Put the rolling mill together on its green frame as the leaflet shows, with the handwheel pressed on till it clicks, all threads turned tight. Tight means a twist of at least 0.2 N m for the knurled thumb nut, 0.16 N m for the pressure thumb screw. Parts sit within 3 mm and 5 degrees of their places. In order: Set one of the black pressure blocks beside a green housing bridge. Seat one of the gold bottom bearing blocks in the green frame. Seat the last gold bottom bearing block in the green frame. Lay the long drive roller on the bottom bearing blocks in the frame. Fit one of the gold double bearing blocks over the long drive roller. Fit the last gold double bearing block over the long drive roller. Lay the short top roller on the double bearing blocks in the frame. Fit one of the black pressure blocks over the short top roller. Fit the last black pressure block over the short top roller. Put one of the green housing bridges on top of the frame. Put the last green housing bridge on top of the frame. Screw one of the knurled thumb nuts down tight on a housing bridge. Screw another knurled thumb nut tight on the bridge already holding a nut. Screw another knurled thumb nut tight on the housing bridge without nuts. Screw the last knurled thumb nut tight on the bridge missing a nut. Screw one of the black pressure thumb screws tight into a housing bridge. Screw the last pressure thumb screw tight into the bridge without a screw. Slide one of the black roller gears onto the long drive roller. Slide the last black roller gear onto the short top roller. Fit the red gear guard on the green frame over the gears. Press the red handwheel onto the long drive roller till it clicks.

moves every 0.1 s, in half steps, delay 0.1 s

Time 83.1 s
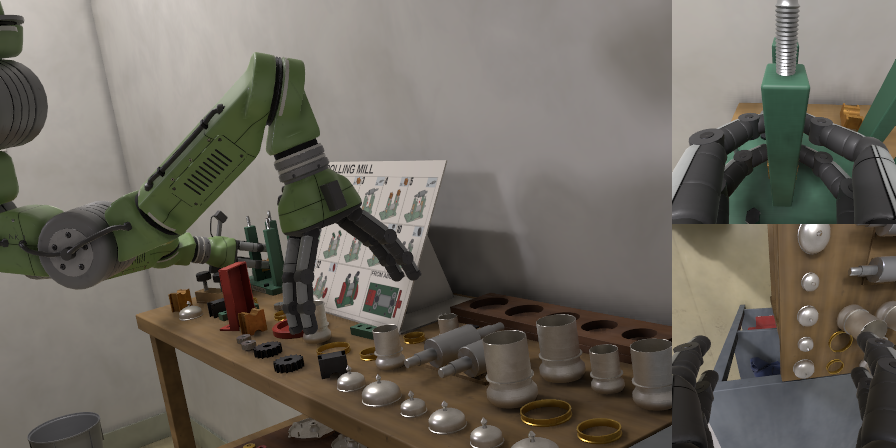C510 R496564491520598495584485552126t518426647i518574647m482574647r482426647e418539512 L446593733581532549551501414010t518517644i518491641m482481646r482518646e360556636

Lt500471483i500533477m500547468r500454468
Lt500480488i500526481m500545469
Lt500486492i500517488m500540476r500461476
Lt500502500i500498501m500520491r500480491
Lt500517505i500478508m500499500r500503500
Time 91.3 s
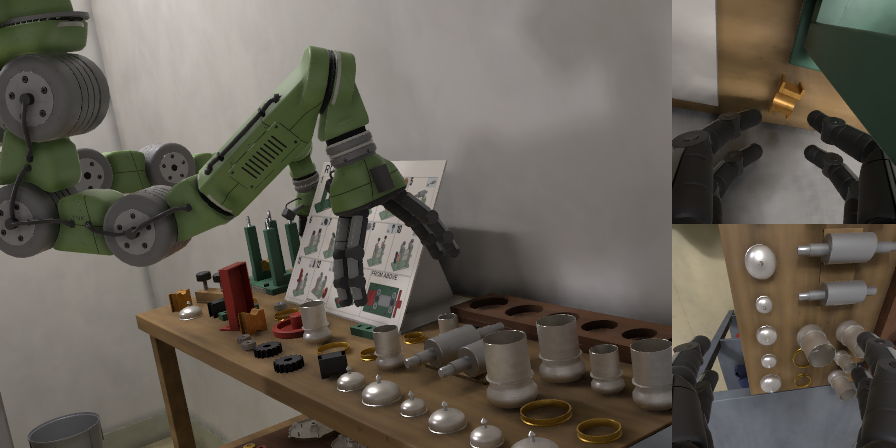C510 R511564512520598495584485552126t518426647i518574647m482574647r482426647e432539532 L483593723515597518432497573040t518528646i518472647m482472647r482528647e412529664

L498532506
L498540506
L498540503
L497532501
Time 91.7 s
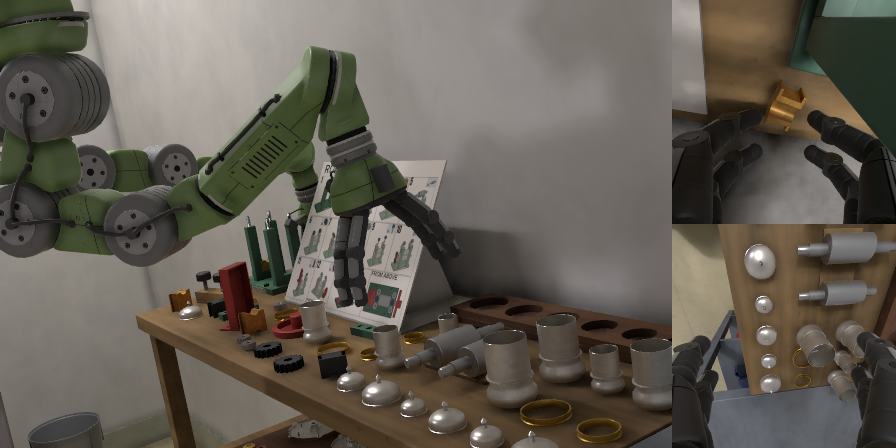C510 R511564512520598495584485552126t518426647i518574647m482574647r482426647e432539532 L483600724514597518432497573040t518528646i518472647m482472647r482528647e413530666

L498522499t500497500i500504500m500503500r500497500
L498510499t500495500i500506500m500505500r500495500
Lm500505500
Lt500495500i500506500m500505500r500495500
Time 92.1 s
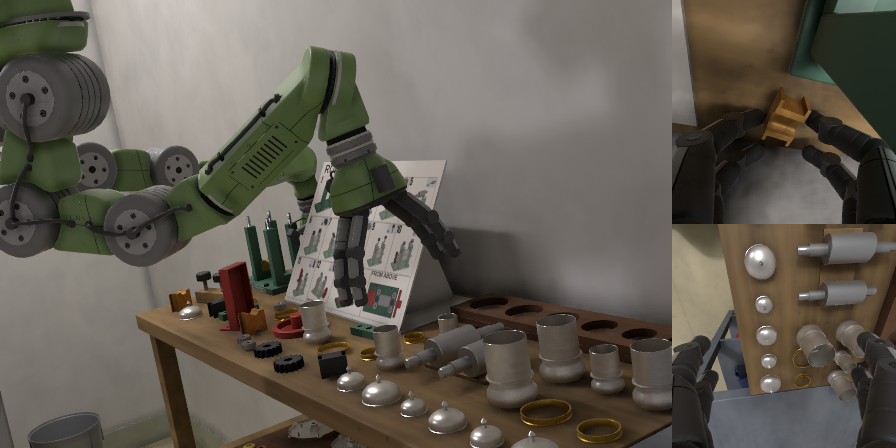C510 R511564512520598495584485552126t518426647i518574647m482574647r482426647e432539532 L483604724515597518432497573032t518524646i518476647m482475647r482525647e413531666

Lt500495500i500506500m500505500r500495500
Lt500495500i500501500m500505500r500495500
Lt500501500m500505500r500495500
Lt500501500m500505500r500495500
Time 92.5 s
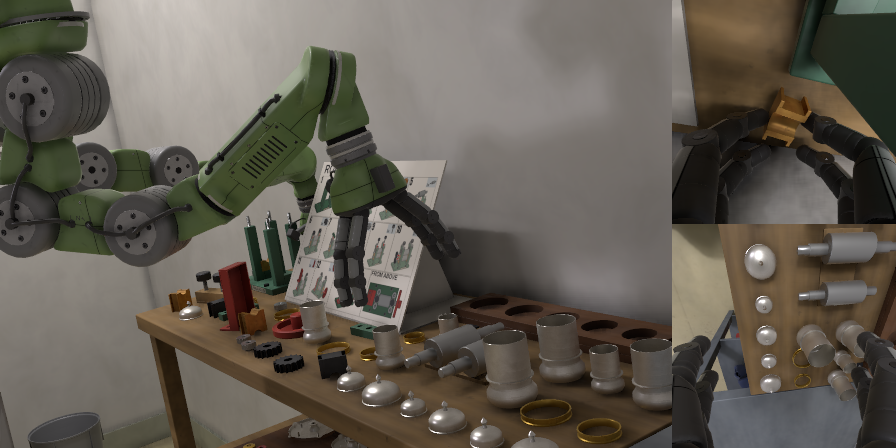C510 R511564512520598495584485552126t518426647i518574647m482574647r482426647e432539532 L483604724515597518432497573026t518521647i518478647m482481647r482519647e413531666

Li500501499m500505500r500495500
Lm500505500r500495500
Lm500505500r500495500
Lm500505500r500495500
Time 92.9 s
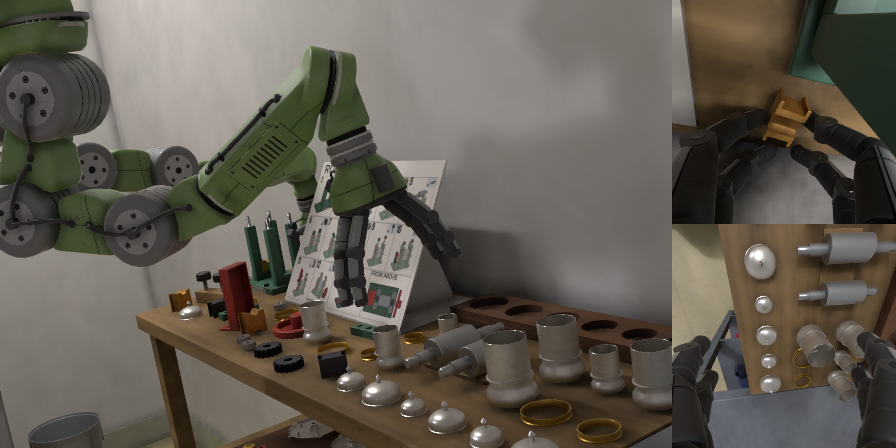C510 R511564512520598495584485552126t518426647i518574647m482574647r482426647e432539532 L483605724515597518432497573028t518522647i518478647m482486647r482514647e413531666

Lm500505500r500495500
Lm500506500r500495500
Lm500506500r500495500
Lt500493498i500509497m500509496r500492496
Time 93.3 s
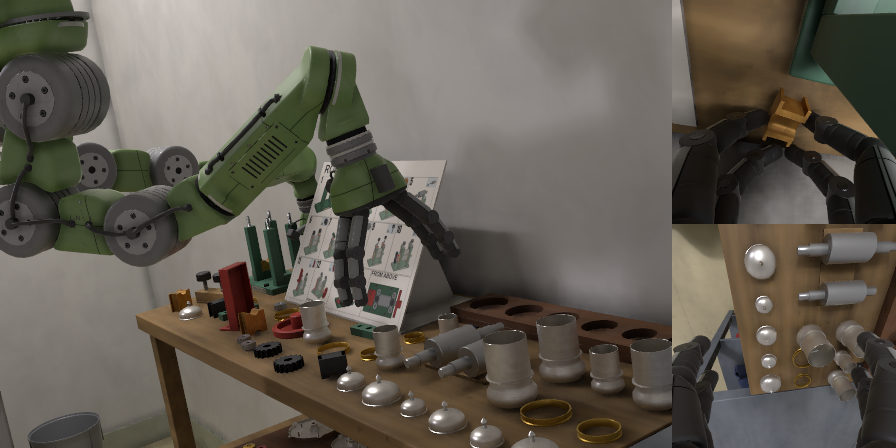C510 R511564512520598495584485552126t518426647i518574647m482574647r482426647e432539532 L483605724515597518432497573028t518522647i518478647m482492647r482508647e413531666

Lt500480492i500528488m500525484r500475485
Lt500473487i500537481m500533476r500467476
Lr500467477
Lt500474487i500536480m500533476r500466476
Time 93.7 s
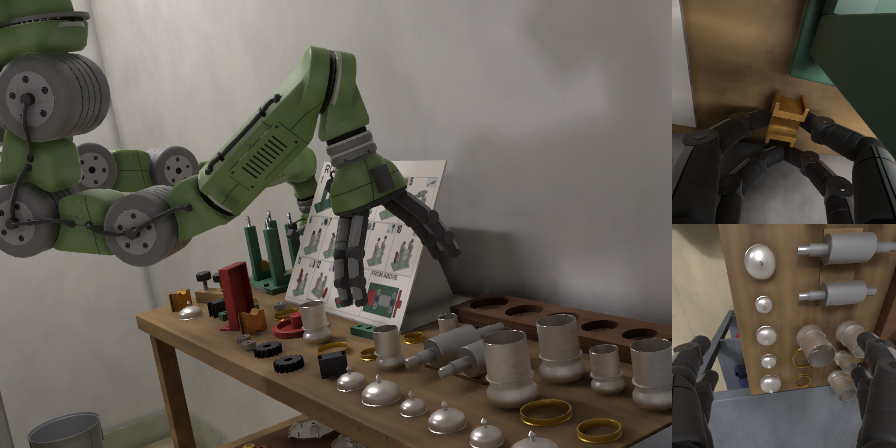C510 R511564512520598495584485552126t518426647i518574647m482574647r482426647e432539532 L483605724515597518432497573020t518518646i518482645m482496645r482505645e413531666

Lt500474487m500534476r500466476
Lt500473487i500537479m500535475r500465475
L498494499t500473486i500538478m500535474r500464474
L498486499t500472486i500539477m500536473r500463473
